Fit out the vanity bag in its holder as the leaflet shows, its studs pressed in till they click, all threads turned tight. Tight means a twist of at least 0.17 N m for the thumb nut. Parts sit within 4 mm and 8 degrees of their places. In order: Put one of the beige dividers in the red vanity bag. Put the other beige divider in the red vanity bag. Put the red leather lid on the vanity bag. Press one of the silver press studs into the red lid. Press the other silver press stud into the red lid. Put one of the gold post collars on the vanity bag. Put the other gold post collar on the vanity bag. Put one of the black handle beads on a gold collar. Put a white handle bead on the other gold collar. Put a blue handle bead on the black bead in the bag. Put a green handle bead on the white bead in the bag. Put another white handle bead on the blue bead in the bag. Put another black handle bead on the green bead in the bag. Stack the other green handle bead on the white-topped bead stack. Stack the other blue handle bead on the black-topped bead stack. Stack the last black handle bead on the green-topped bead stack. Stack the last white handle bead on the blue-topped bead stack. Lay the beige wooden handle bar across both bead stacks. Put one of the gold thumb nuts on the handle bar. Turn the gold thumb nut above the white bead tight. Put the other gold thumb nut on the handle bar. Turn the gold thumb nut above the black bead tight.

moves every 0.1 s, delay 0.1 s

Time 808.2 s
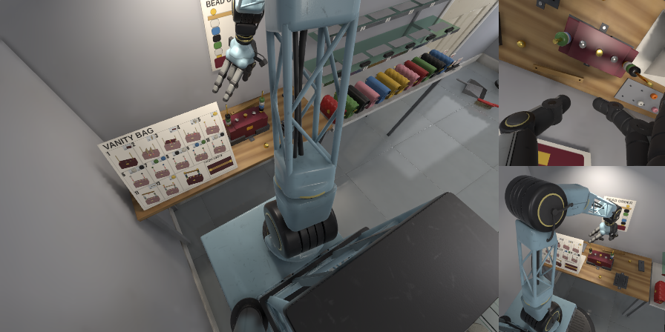C560 R489637435489599511435502424034t500470676i530622660m500527678r470618663e516508330

R442504483499498501500i500504496r500505496
R443507477499496501500
R443508474499495501500r500505495
R444508472499495501500r500503497
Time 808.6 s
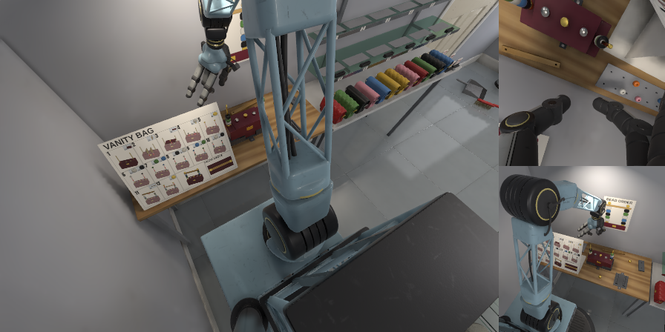C560 R462639427488599509438499421034t500470676i530622659m500527678r470623659e506510329

R444508471500495501500
R445508471500495501500
R445508471499495501500e480504495
R445507471499494501500
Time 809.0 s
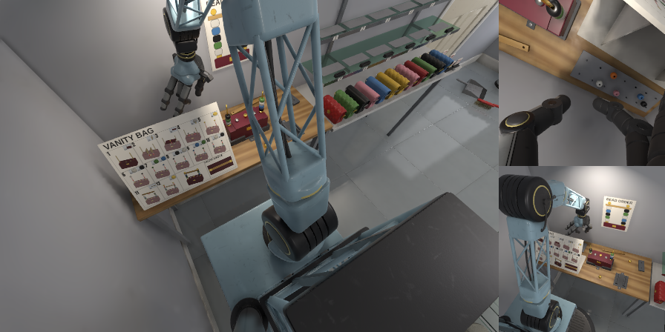C560 R438643414486599507444498417034t500470676i530622659m500527678r470624657e499511327

R444508470499494501500
R445508470500495502500
R445508471500495502500
R446508470500495501500
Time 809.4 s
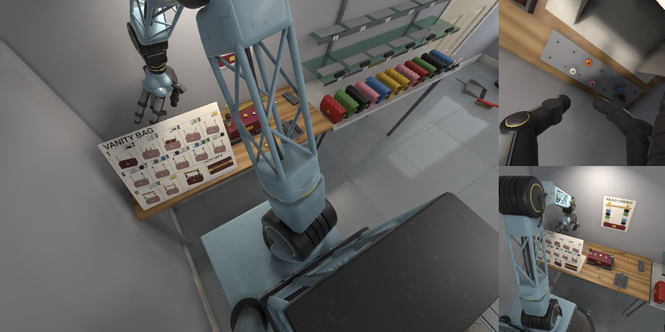C560 R418646403485599506450497414034t500470676i530622659m500527678r470624657e492513327

R446508469499494501500e474509497
R447508469499494502500
R453510472500495502500
R462513478500496501500
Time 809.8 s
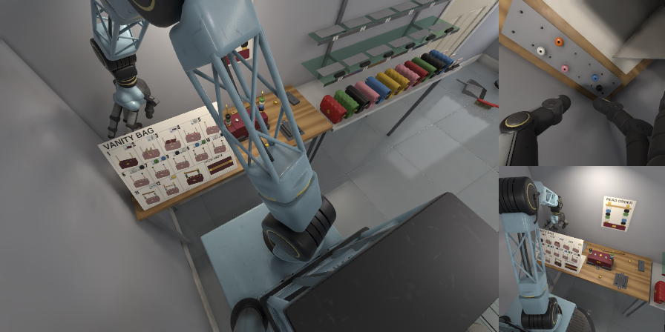C560 R393650389483599504458496409034t500470676i530622659m500527678r470624657e479518326

R472513484
R482514490500498501500
R492514495
R497514498
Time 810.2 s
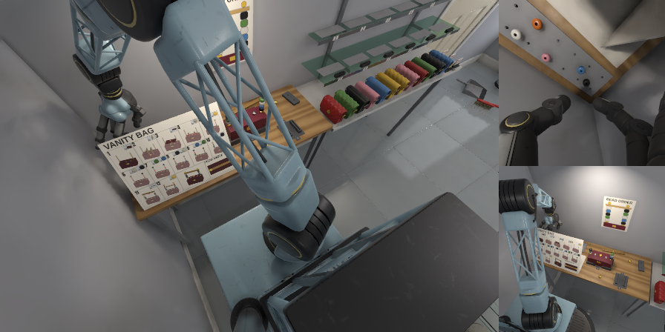C560 R384656384483598503461496408034t500470676i530622659m500527678r470624657e473521327

R499509499
hold
R501500500
hold
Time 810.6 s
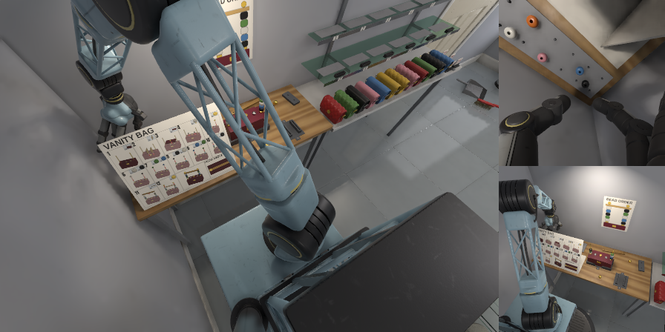C560 R384658384482598503461496408034t500470676i530622659m500527678r470624657e472522328

hold
hold
R500505504499499499500
R499511508
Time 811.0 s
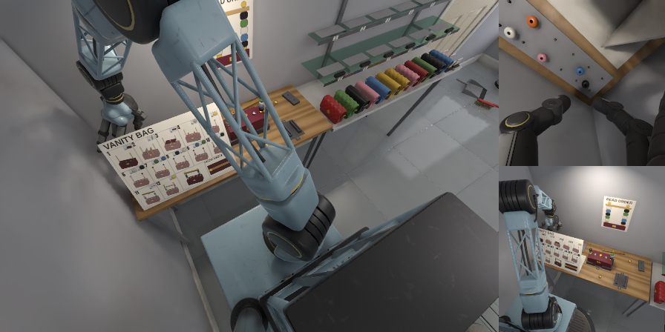C560 R384659385483598503461496408034t500470676i530622659m500527678r470624657e472523329

R498518510499498499500
R499522507
R501531501e488513510
R502541496500501501500e485514508
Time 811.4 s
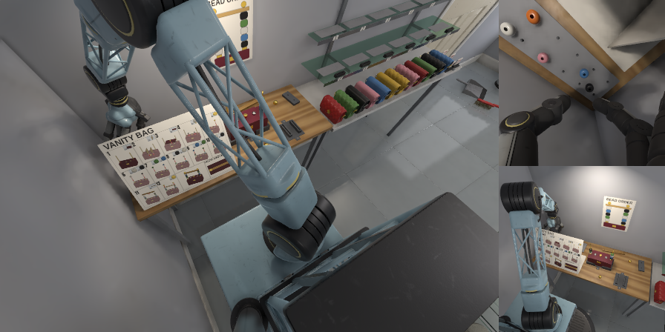C560 R384669387484599501463495407034t500470676i530622659m500527678r470624657e467528333

R502543493
R501538492501502501500
R501529494
R500520496
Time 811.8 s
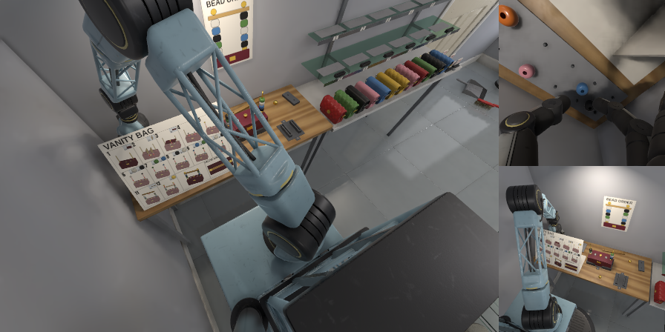C560 R384685384483598502461495408034t500470676i530622659m500527678r470624657e462533336

R501516499
R501515500
R500510500
hold
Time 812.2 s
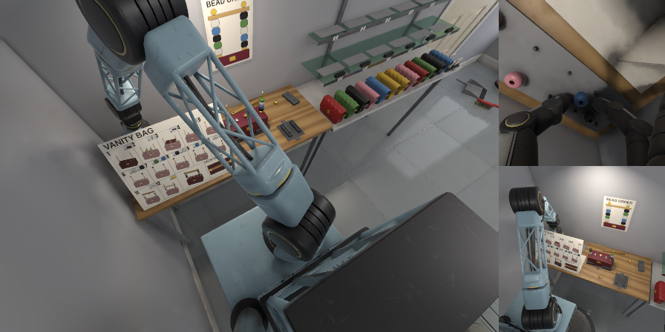C560 R384691384483598502461495408034t500470676i530622659m500527678r470624657e459536338

hold
hold
Rt500502500i500503498m500499501
Rt500506500m500496501
Rm500496500
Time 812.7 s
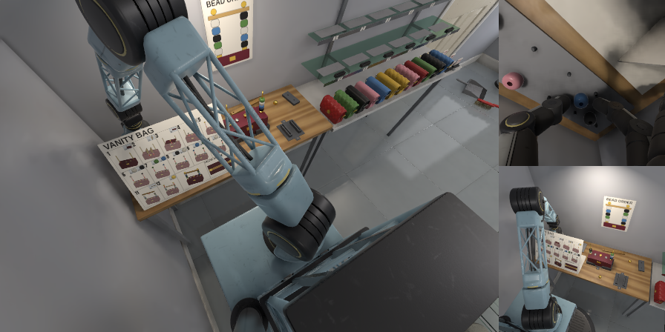C560 R384691384483598502461495408033t500471676i530623658m500527678r470624657e459536339

Rt500506500m500494500
Rt500506500m500494500
Rt500506500m500495500
Rt500506500m500494500
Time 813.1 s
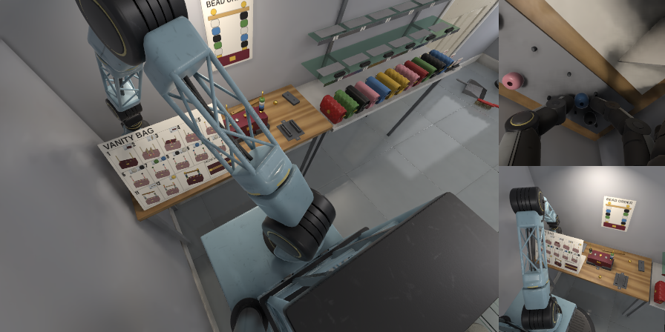C560 R384691384483598502461495408020t500478676i530624657m500521679r470624657e459536339

Rt500505498i500498502m500492497r500498502
Rt500509496i500493506m500483493r500493506
Rt500514493m500477489
R501499500t500514494i500492506m500478491r500492506
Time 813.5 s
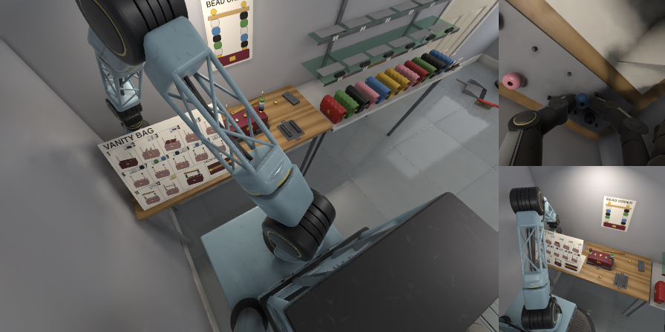C560 R384691384483598502461495408017t500479676i530621660m500519678r470621660e459536339

R501493500t500515494i500492506m500478491r500492506
R500486500i500492506r500492506
R501484501500501500500i500492505r500492505
R503484503500502500500i500492505r500492505
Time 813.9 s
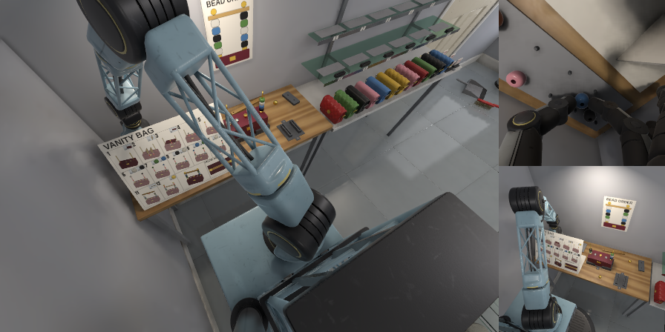C560 R384687384483598502461495408016t500480676i530612667m500519678r470612667e461534337

R508482509499505499500i500492505r500492505
R513478515497509498500i500492505r500492505
R522473524496515497500i500492505r500492505e511490496
R530469530495520496500e512490495
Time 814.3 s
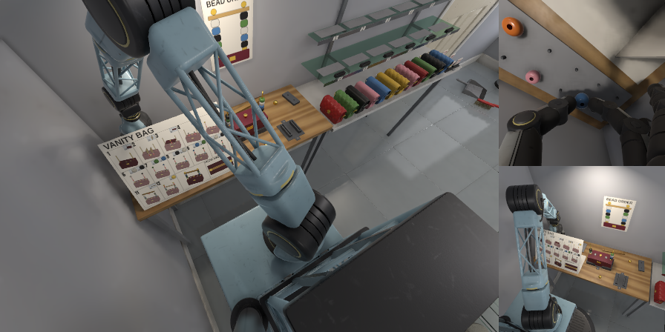C560 R387680387484599502454494411016t500480676i530604672m500519678r470604672e464531336

R536468531495522495500
R540469528496523495500
R546469522498525495500
R551468517500527495500r500501499
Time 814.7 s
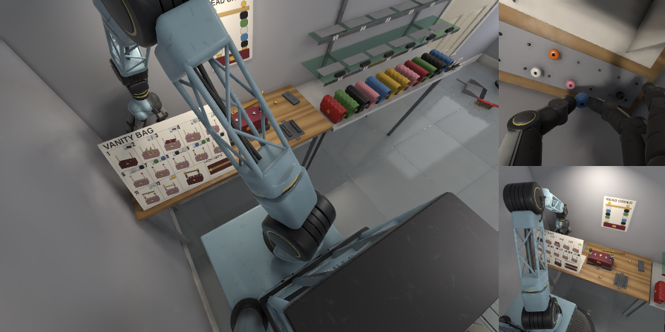C560 R402667399490599499429492430016t500480676i530598675m500519678r470598676e471526334

R555469513501527496500
R556470511502528497500
R558471509503528497500i500500499r500498500e523479475
R558471508503528497500e522480474
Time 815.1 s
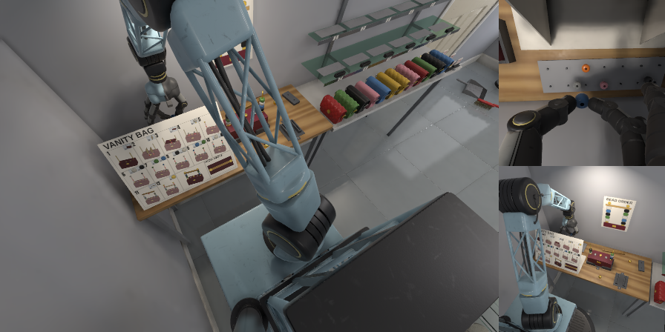C560 R427653406495600504405497468016t500480676i530598676m500519678r470599675e483515324

R558471507504528498500i500499500r500497501
R559471508504528498500i500497501r500498501
R559472506504528499500
R557474504504528499500
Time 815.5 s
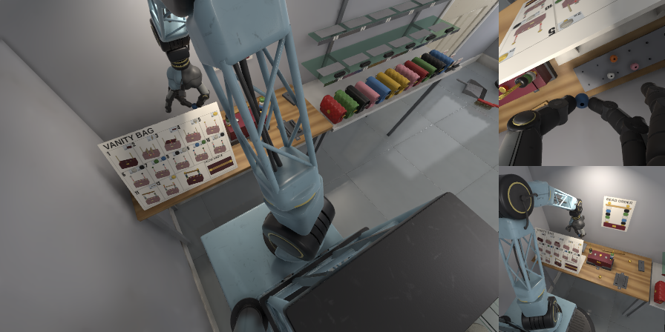C560 R452641410500599510400499509016t500480676i530596676m500519678r470595676e495508314

R553478500505526500500
R546484497505523500500
R534494496503517500500
R523503497502512499500
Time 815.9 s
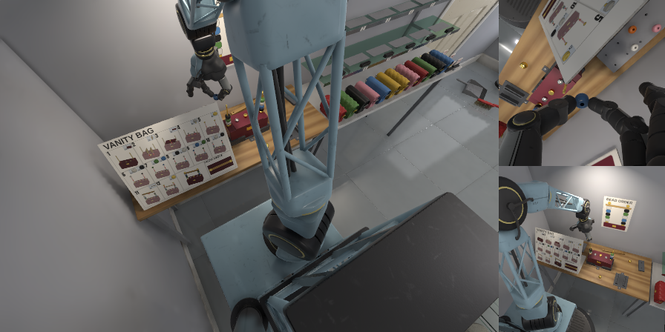C560 R471633410503599515409496540016t500480676i530595676m500519678r470595676e505504308

R513511499501507499500
R506513499
R502509500
R500504500
